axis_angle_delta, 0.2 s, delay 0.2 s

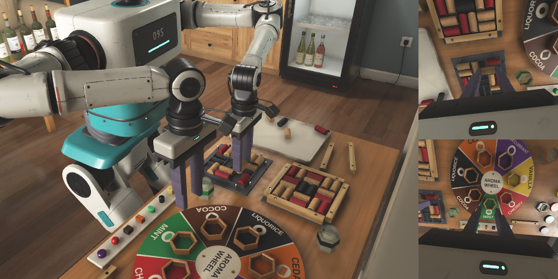R 400 -300 167, 0 0 -100, -17 -99 0, 40. L 405 -13 61, 0 1 -100, -10 -100 -1, 44. Base. Camera 688 -773 668, -38 75 -55, 89 45 -1

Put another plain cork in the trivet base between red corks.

right position: 0.0 0.0 0.0
left position: -0.9 -1.8 -0.5; rotation: -0.61 0.03 0.79 0.9; gripper: 3.7
base: 0.0 0.0 0.0
